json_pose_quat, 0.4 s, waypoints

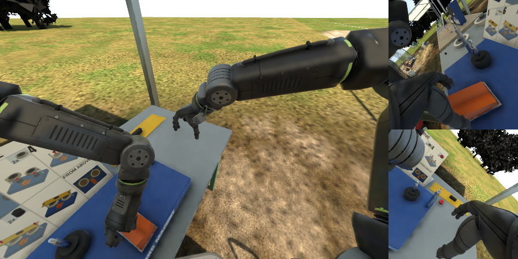R 459 -29 251, 0 0 -100, 67 74 0, 70, tips 13 -2 104, 20 81 106, 5 81 105, -8 34 56, -18 33 50. L 260 149 135, 2 1 -100, 89 -47 1, 71, tips 13 3 104, 20 -81 105, 5 -81 105, -9 -34 52, -18 -33 47. Base. Camera 137 -12 544, 74 -10 -66, -13 -99 0
{"right": {"position": [0.459, -0.029, 0.251], "rotation": [0.001, 0.362, 0.932, -0.001], "gripper": 0.070, "thumb": [0.013, -0.002, 0.104], "index": [0.020, 0.081, 0.106], "middle": [0.005, 0.081, 0.105], "ring": [-0.008, 0.034, 0.056], "little": [-0.018, 0.033, 0.050]}, "left": {"position": [0.260, 0.149, 0.135], "rotation": [0.001, -0.856, -0.517, -0.011], "gripper": 0.071, "thumb": [0.013, 0.003, 0.104], "index": [0.020, -0.081, 0.105], "middle": [0.005, -0.081, 0.105], "ring": [-0.009, -0.034, 0.052], "little": [-0.018, -0.033, 0.047]}, "base": [0.000, 0.000, 0.000]}

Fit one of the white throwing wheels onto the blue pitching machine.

{"right": {"rotation": [0.001, 0.361, 0.932, -0.002], "little": [-0.018, 0.032, 0.049]}, "left": {"position": [0.278, 0.161, 0.166], "rotation": [0.001, -0.756, -0.655, -0.009], "gripper": 0.070, "index": [0.020, -0.080, 0.105], "middle": [0.005, -0.080, 0.105], "ring": [-0.009, -0.034, 0.055], "little": [-0.018, -0.032, 0.049]}, "base": [0.000, 0.000, -0.001]}
